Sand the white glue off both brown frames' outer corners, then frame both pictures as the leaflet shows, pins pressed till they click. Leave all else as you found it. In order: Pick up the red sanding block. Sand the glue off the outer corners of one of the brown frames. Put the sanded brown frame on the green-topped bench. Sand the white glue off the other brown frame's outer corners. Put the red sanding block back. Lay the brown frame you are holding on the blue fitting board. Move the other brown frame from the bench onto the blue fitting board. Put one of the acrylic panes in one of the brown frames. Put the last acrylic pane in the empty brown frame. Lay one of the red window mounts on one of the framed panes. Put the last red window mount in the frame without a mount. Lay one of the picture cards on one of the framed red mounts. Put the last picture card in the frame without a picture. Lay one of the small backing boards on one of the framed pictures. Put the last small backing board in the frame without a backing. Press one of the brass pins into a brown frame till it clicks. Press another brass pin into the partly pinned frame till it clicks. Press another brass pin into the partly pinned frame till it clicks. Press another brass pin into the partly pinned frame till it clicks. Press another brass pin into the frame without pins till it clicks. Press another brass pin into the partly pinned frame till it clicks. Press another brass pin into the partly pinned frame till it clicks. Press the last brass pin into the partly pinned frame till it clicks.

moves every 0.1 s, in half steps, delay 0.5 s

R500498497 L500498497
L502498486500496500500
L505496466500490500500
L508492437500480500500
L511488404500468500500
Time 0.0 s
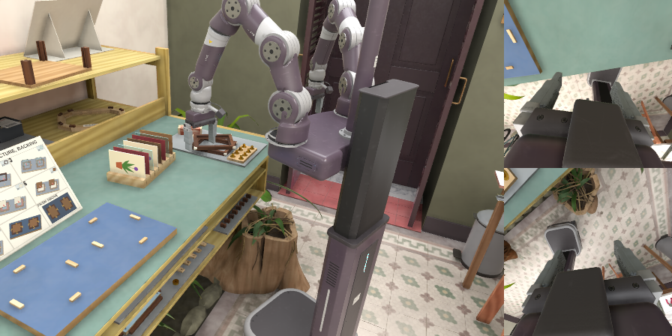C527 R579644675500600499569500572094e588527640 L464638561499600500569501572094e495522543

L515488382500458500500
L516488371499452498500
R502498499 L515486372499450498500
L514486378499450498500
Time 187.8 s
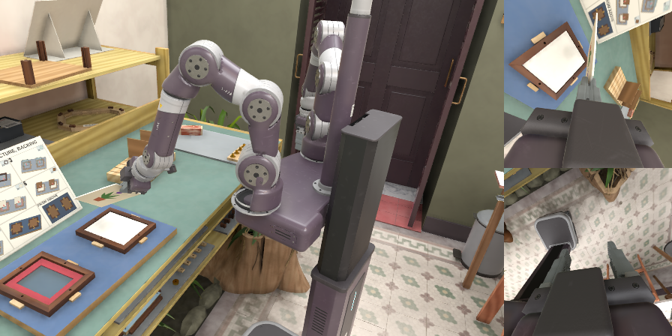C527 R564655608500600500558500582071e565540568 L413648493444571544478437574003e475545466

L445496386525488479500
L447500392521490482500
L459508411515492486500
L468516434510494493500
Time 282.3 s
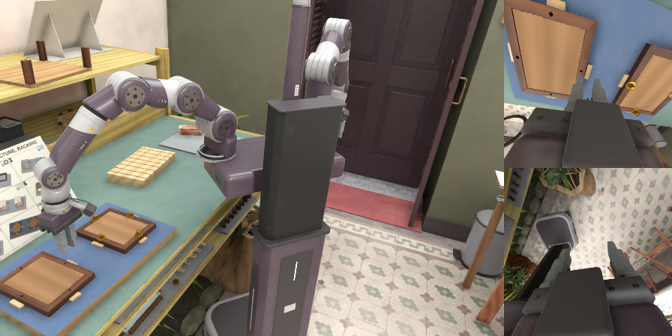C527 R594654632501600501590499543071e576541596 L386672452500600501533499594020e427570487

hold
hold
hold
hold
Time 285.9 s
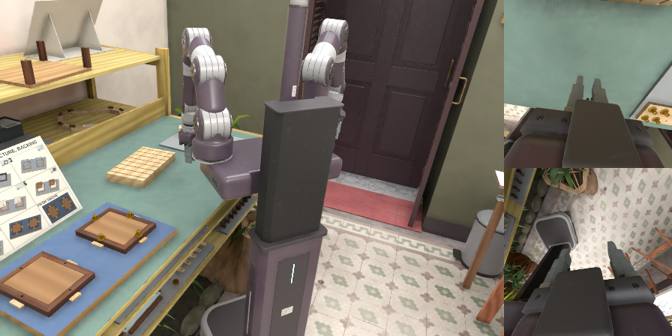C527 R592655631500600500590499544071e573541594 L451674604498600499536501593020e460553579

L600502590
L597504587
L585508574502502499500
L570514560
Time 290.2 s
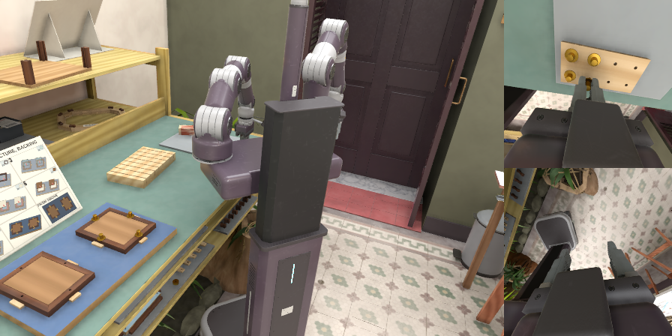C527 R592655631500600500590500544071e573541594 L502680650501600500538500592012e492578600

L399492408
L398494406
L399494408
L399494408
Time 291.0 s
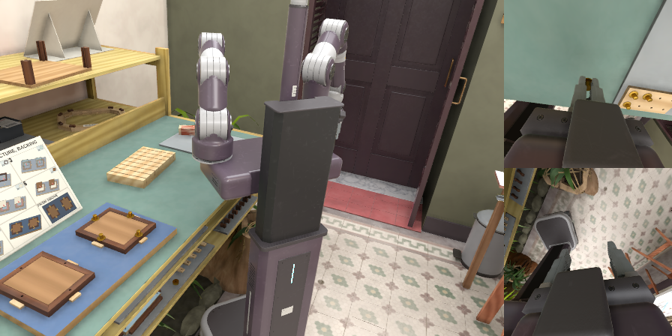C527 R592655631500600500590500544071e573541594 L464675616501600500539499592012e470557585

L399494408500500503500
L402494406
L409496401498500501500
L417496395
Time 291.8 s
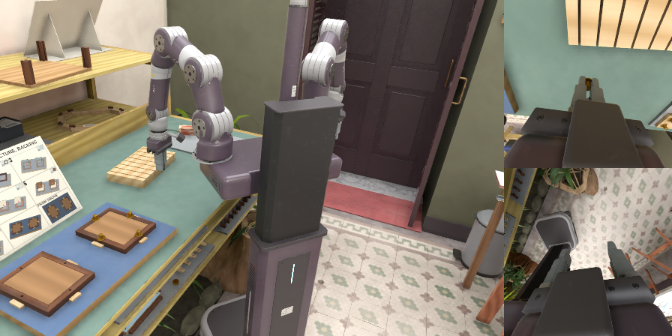C527 R592655631500600500590500544071e573541594 L421673576501600501539499592012e441552562

L465494366
L467494368
L469496368
L468496367
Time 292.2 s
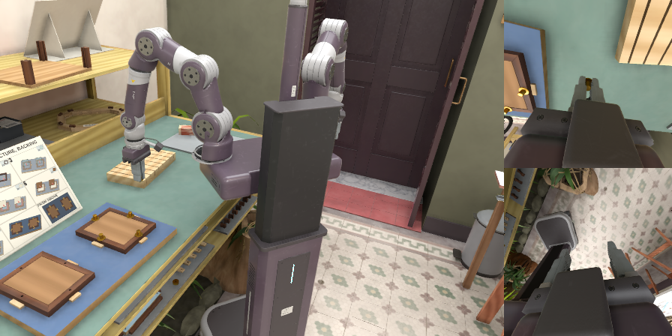C527 R592655631500600500590500544071e573541594 L407672551501600501539499592012e432551545

L467494365498500501500
L469494364
L469496368
L468496369
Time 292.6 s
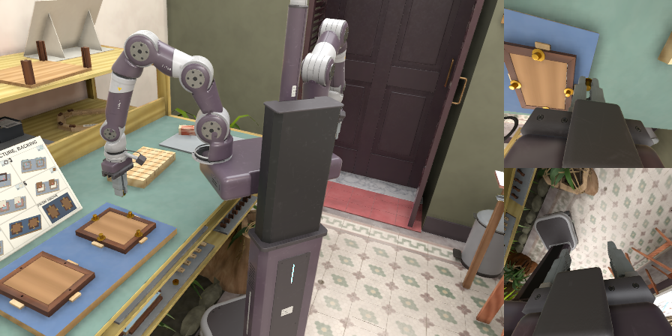C527 R592654631500600500590500544071e573541594 L400671523501600501539499592012e428551527

L468496367
L468496367
L471498377
L476500393
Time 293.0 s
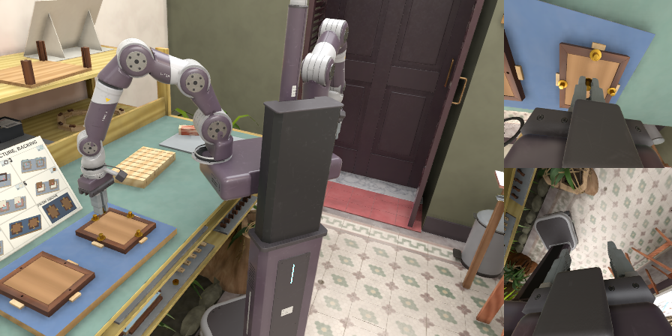C527 R592654631500600500590500544071e573541594 L394670494501600501539499592012e427554509

L482502426
L491504457
L495502484
L498500497
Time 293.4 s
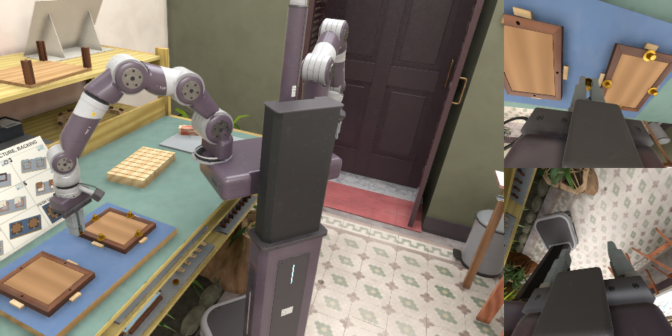C527 R592654631500600500590500544071e573541594 L387669466501600501539499592012e426561494

hold
L501498502
hold
hold
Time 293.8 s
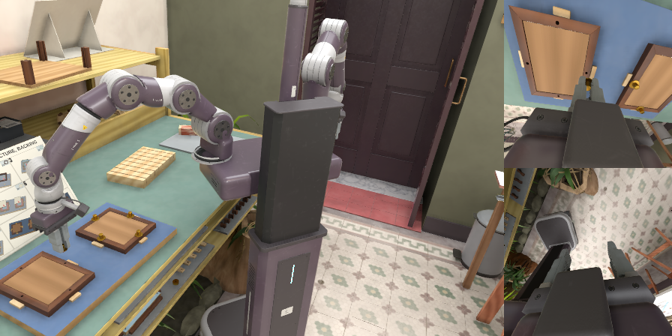C527 R592654630500600501590500544071e573541594 L384670452501600500539499592012e425569486

L502498503
L504498505
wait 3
L503518500501500502500
L504538499
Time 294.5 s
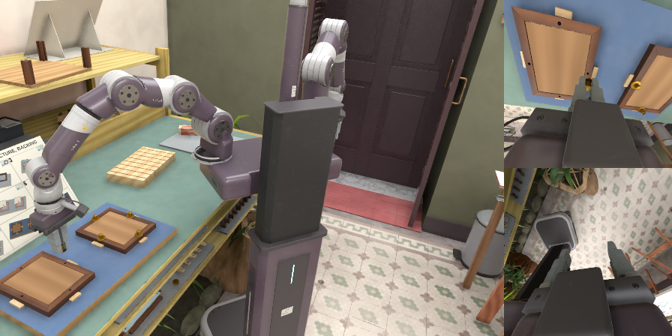C527 R592654631500600501590499544071e573541594 L384671452501600500539500592012e425569486

L503538500
L501528502
L501518502
L501514502
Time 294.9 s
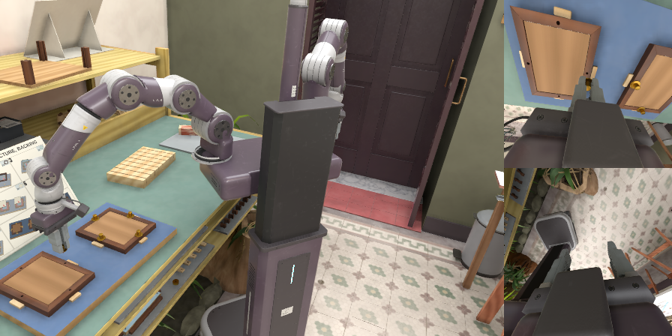C527 R592654631500600500590500544071e573541594 L384671452500600500539500592012e425569486

hold
hold
L502502503
hold
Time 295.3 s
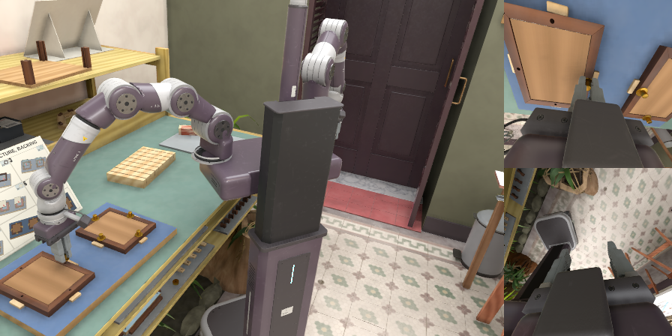C527 R591654630500600501590499544071e573541594 L384679452500600501539499592012e423574484

L502504503
L502514503
L504522502
L502526503
L502530503
L502534503
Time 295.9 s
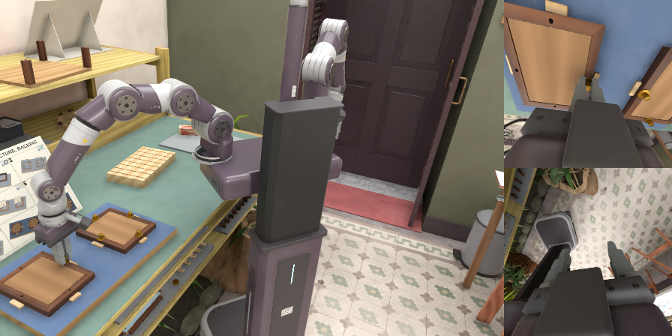C527 R592654631500600500590500544071e573541594 L384680452500600500539500592012e423575484

L502532503
L502530503
hold
hold
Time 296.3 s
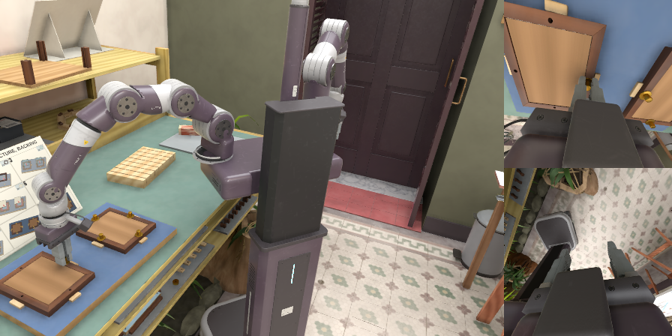C527 R592655631500600500590500544071e573541594 L384681452499600500539501592012e423577483

L502514503502500499510
L502500503502500499508
L499498498
L499492498
L503468500
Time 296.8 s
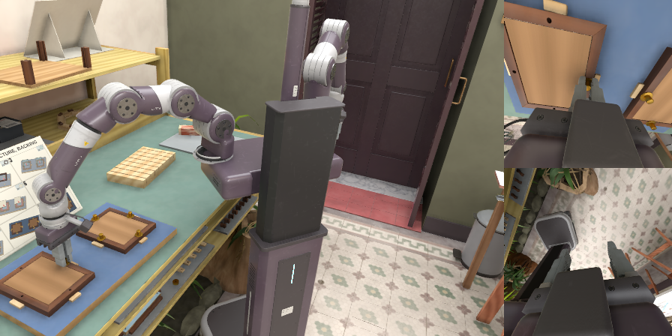C527 R592655631500600500590500544071e573541594 L384682452499600499539501592012e422578483

L504446505
L505456521
L509480543
L516490572
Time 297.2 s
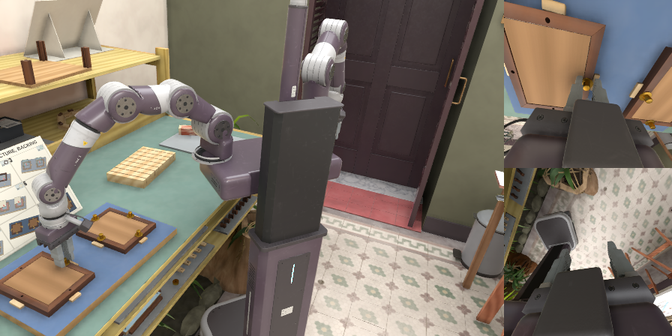C527 R591654631500600501590499544071e573541594 L384682452500600500539500592022e423577483

L525490601
L528490619
L531492626
L531496629
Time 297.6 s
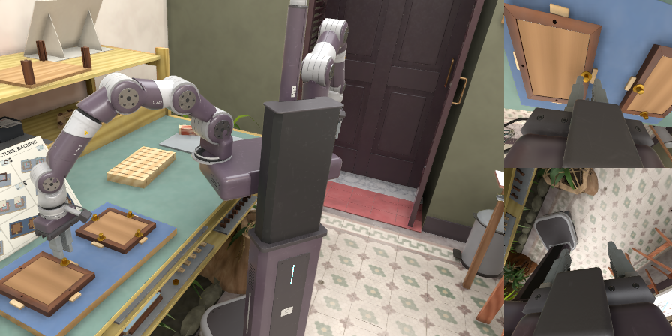C527 R592654630500600501590499544071e573541594 L385674453500600500539500592020e425570486

L531498629
L533498628502500499500
L533498628
L531498629502500499500
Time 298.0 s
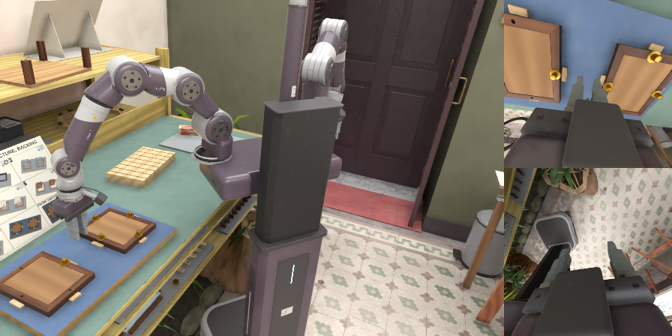C527 R592654630500600501590499544071e573541594 L389673473499600500539501592020e426561496

L530500627
L530500625502500499500
L530500625
L530500625
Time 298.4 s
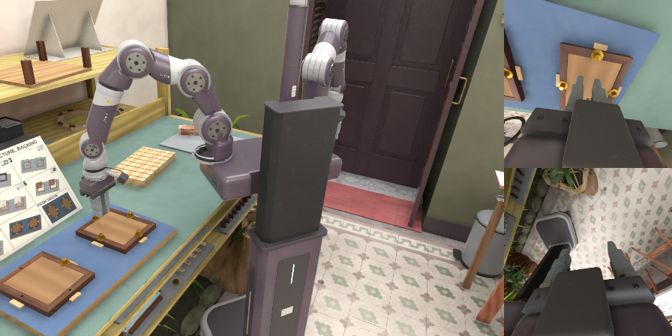C527 R592654631500600501590499544071e573541594 L395672501499600499539501592020e427554512

L534500627
L541502626
L548502619
L559502613502500499500
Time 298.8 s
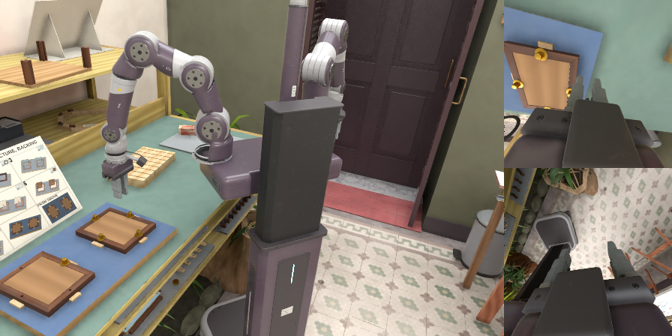C527 R592654631500600500590499544071e573541594 L402672528499600499539501592020e429551529

L569500606
L581500602
L587502597
L588502594
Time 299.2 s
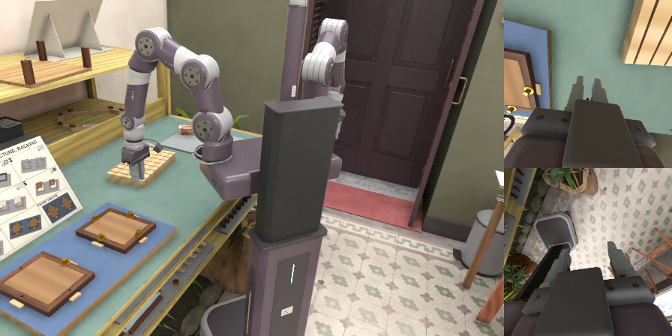C527 R592654631500600500590499544071e573541594 L409673555499600499539501592020e433551547

L589502596
L590502595
L590500598
L592502596502500499500
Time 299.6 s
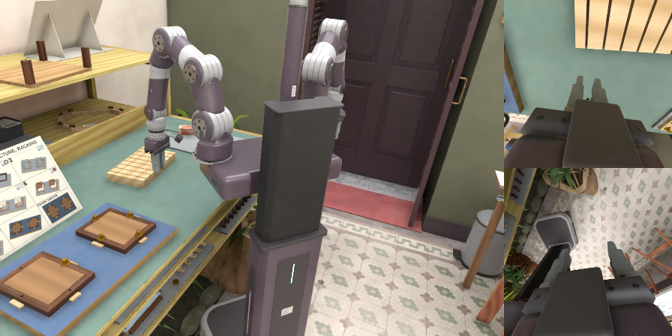C527 R592654631500600500590499544071e573541594 L424673579499600499538501592020e442551562

L589502593
L590502595
L589502596
L589502596
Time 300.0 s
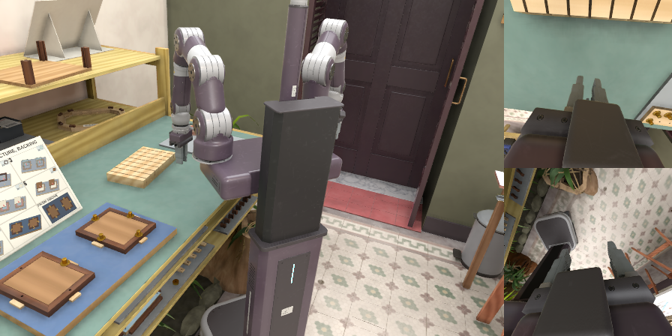C527 R592655631500600500590499544071e573541594 L442674599499600499538501592020e455553575

L590502595
L589502593
L586502593
L575508581
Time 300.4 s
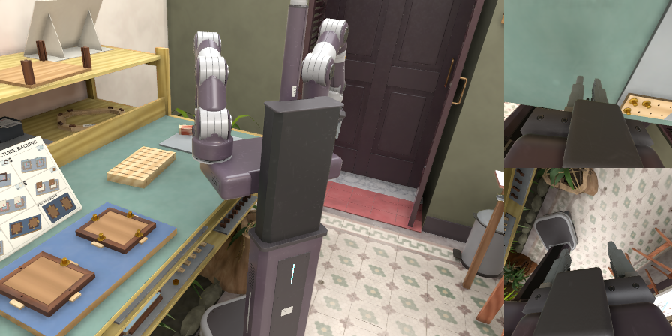C527 R592655631500600500590500544071e573541594 L462674620499600499538501592020e468558586

L559514563
L537516540
L518514517
L506508505
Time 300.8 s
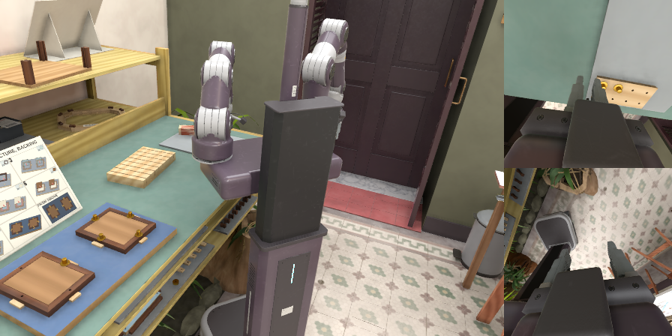C527 R592655631500600500590500544071e573541594 L481675641499600499538501592020e480567595

hold
hold
hold
hold
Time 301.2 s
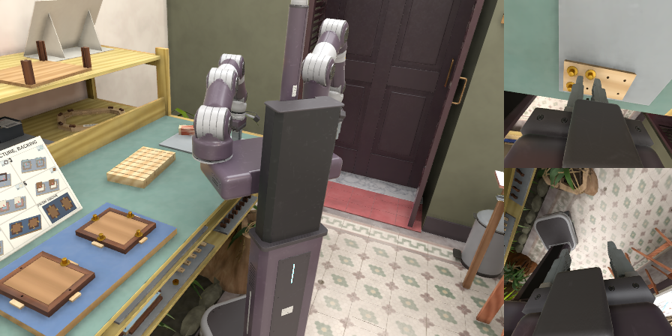C527 R592655631500600500590500544071e573541594 L494677655499600499538501592020e487578601

hold
L496498495
hold
hold
hold
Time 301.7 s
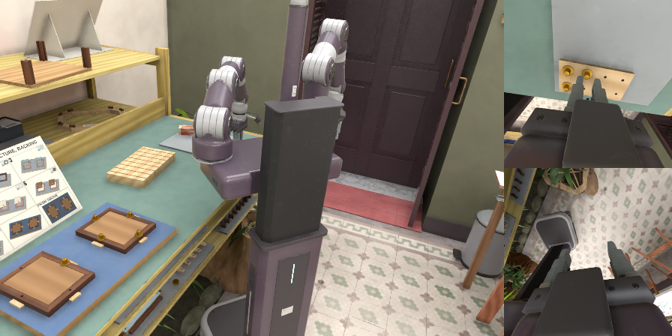C527 R592655631500600500590500544071e573541594 L495678656500600500538500592020e487579602

L498508497500502500500
L496518495
L496526495
L496530498
L498528497
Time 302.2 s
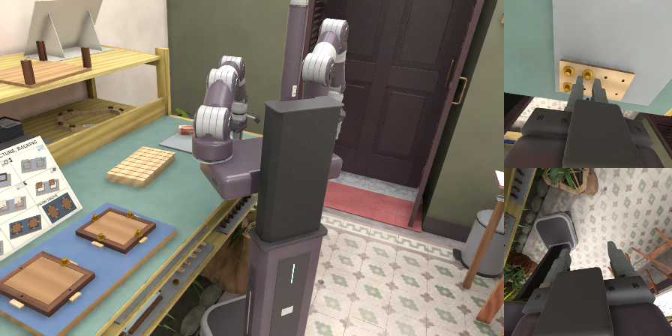C527 R592655631500600500590500544071e573541594 L495678656500600500538500592020e487579602

L499518498
L500510497
hold
hold
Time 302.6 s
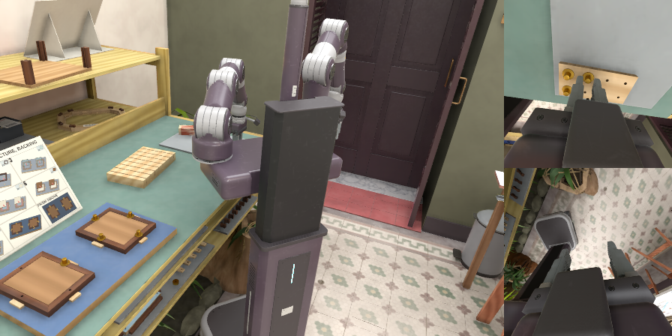C527 R592655631500600500590500544071e573541594 L494682655500600500539500592020e487581602

L498500497500500500481
hold
L499500496
hold
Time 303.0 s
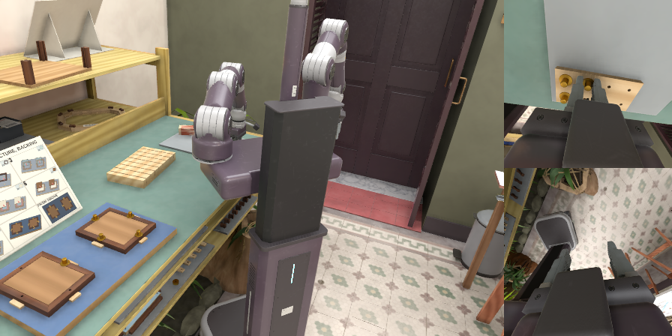C527 R592655631500600500590500544071e573541594 L494687656500600500539500592020e487585603

hold
hold
L499488498
L498476497
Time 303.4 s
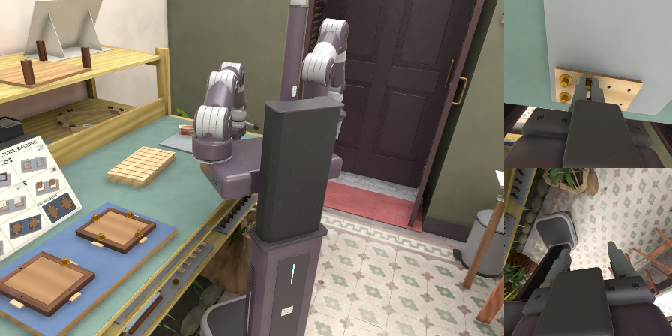C527 R592655631500600500590500544071e573541594 L494687656500600500539500592012e487585603

L496468495
L492468489
L477466472
L458468454
L436476430
L420486412
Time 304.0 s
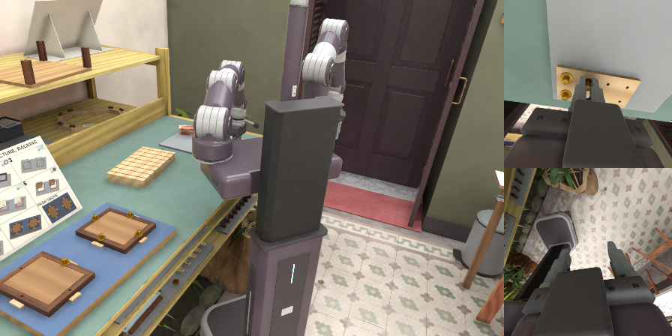C527 R592655631500600500590500544071e573541594 L494684656500600500539500592012e487583603

L413490403
L412492401
L412494401
L412494401
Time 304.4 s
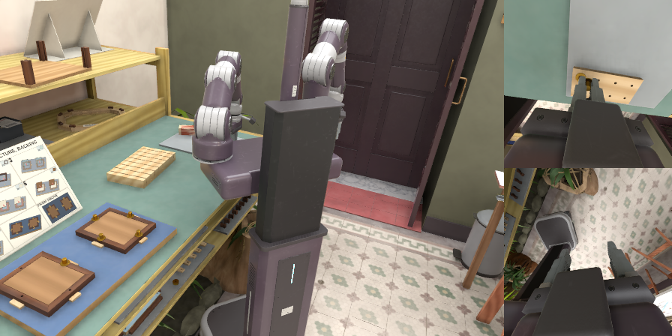C527 R592655631500600500590500544071e573541594 L488677649500600501539499592012e484574599

L410494402
L410494402
L412494401
L413494403
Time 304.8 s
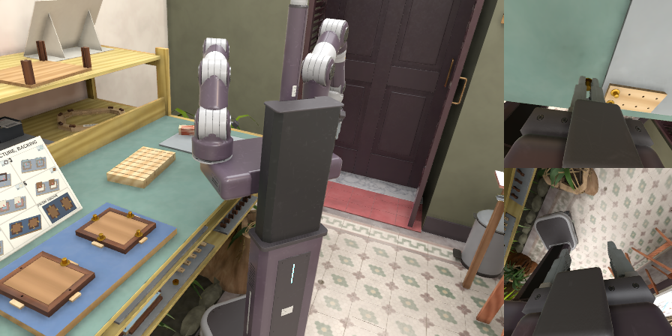C527 R592655631500600500590500544071e573541594 L469676628500600501539499592012e474562590

L412496401
L410494402
L411494404498498501500
L413496403
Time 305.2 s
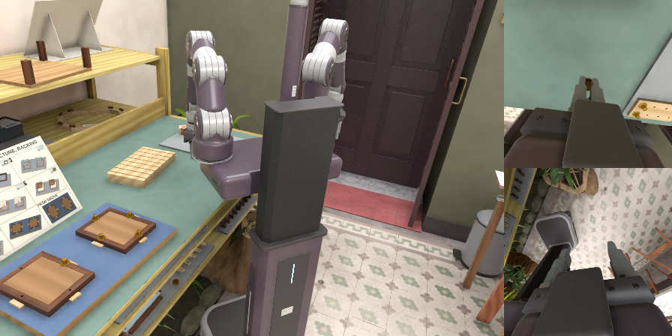C527 R592655631500600500590500544071e573541594 L450675608500600501539499592012e461556581

L415496399498500501500
L419494398
L429494394
L439494388498500501500
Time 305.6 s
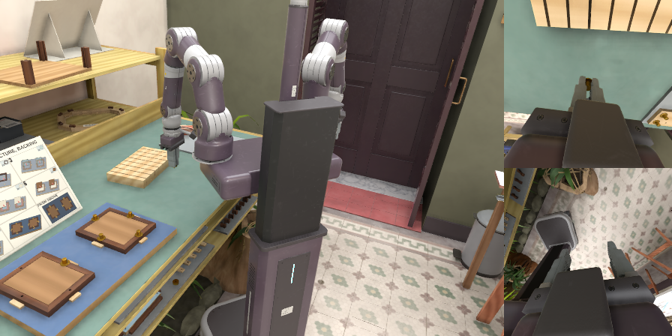C527 R592655631500600500590500544071e573541594 L431674587500600501539499592012e448552569

L456494381
L471494374
L483494370
L486494371
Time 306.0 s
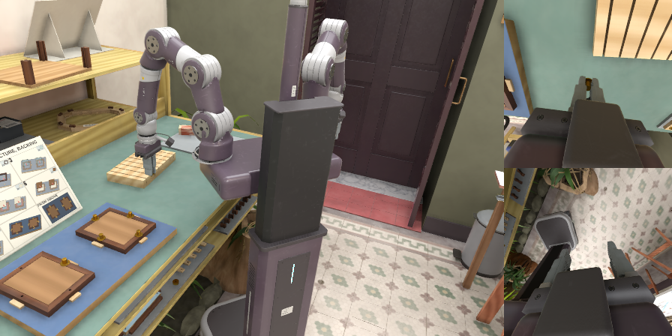C527 R592655631500600500590500544071e573541594 L413673565501600501539499592012e436551554

L488496370498500501500
L491498370
L491498367
L489498368
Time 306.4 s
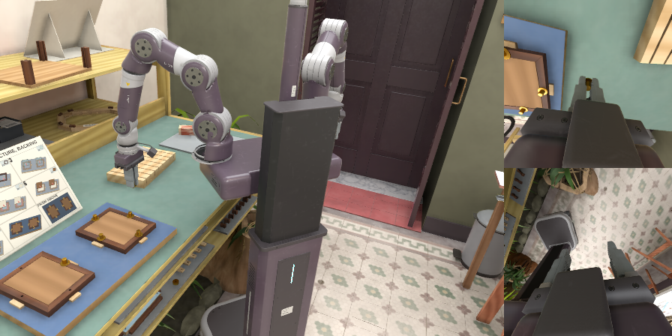C527 R592654631500600500590500544071e573541594 L405672540500600501539499592012e431551537

L489498368
L489498368
L489498368
L489500368
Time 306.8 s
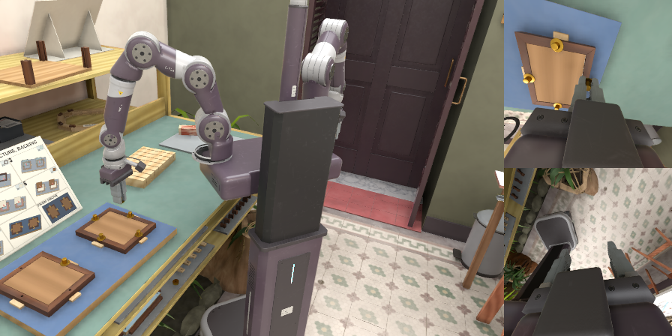C527 R592654631500600500590500544071e573541594 L403671512500600502539499592012e430551520

L491500370
L489498368498500501500
L488498367
L489500371
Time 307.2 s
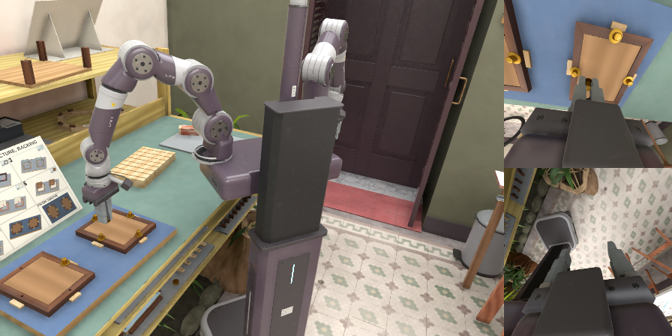C527 R592654631500600500590500544071e573541594 L401671483500600501539499592012e431554503

L491502380
L494504398
L496506428
L499506461
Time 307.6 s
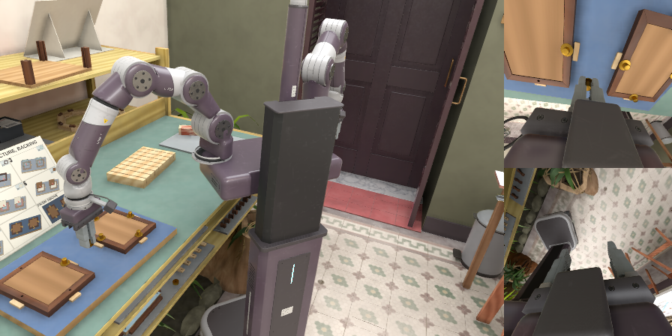C527 R592654631500600500590500544071e573541594 L399671455500600501539499592012e432561488

L500502483
hold
hold
hold
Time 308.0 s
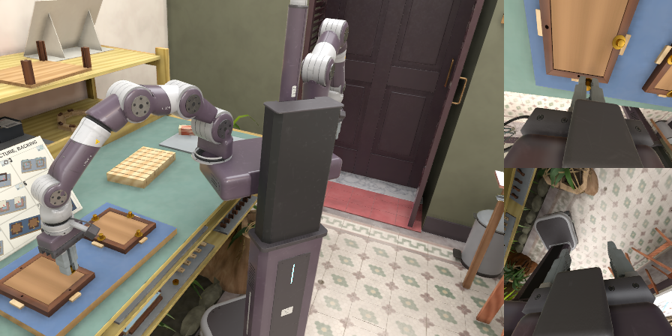C527 R592654630500600500590500544071e573541594 L397671431500600501539499592012e433573475

hold
hold
L501498504
hold
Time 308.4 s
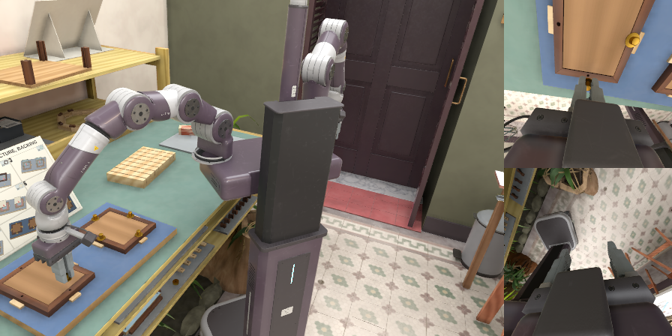C527 R592654630500600501590500544071e573541594 L397672428500600500539500592012e433577472

L501496504
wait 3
L504514502
L506528501
L506530501
